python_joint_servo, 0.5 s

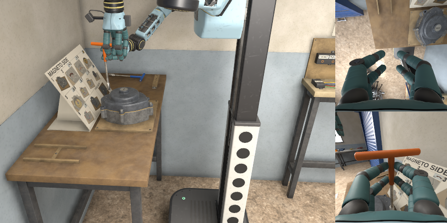R joints 59 53 -102 96 48 33 105, 504 -61 1134, 48 88 -1, 88 -48 -3, 7, tips 18 -11 130, 19 12 130, -19 12 131, -19 -11 131. L joints 120 72 -113 128 -80 88 -40, 375 257 1234, 1 -1 -100, -8 -100 1, 23, tips 18 20 131, 19 -20 131, -19 -19 131, -19 20 130. Torso joints 924. Base. Camera 157 1165 1520, 5 -88 -47, -100 -6 0
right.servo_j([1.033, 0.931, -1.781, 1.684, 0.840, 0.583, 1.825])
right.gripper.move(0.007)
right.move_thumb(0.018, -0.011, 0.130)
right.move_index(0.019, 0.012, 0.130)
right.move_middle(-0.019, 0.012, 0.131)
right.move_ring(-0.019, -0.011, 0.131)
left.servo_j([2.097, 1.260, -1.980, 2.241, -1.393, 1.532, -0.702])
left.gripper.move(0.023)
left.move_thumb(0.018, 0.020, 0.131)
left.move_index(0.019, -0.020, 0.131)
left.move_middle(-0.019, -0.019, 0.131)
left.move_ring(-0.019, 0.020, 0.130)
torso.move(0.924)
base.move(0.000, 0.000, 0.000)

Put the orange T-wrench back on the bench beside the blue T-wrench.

right.servo_j([1.033, 0.928, -1.781, 1.679, 0.840, 0.585, 1.827])
right.gripper.move(0.000)
right.move_thumb(0.018, 0.003, 0.124)
right.move_index(0.019, -0.009, 0.120)
right.move_middle(-0.019, -0.010, 0.120)
right.move_ring(-0.019, 0.010, 0.119)
left.servo_j([2.131, 1.526, -1.988, 2.302, -1.458, 1.654, -0.799])
left.gripper.move(0.024)
left.move_middle(-0.019, -0.020, 0.131)
left.move_ring(-0.019, 0.020, 0.131)
